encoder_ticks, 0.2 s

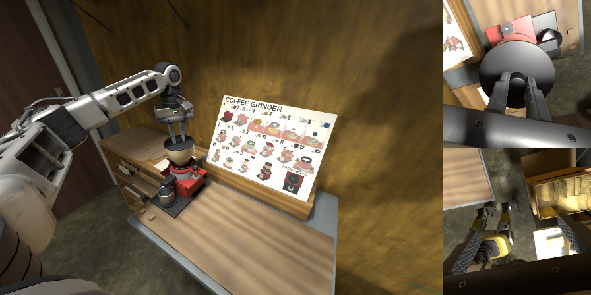R joints 169 48 -126 94 -40 115 -139, 301 -278 541, 0 0 -100, 0 -100 0, 110. L joints 84 63 -70 78 84 -105 -108, 475 432 262, -1 0 -100, -85 53 0, 22. Torso joints 474. Base. Camera 117 45 548, 73 43 -54, 51 -86 0
3973,2597,610,3120,1588,3361,463,110,3009,2769,1253,2940,3009,857,817,22,474,0,0,2048

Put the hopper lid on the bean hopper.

3973,2596,610,3119,1588,3361,463,110,3008,2770,1253,2942,3009,859,818,33,474,0,0,2048
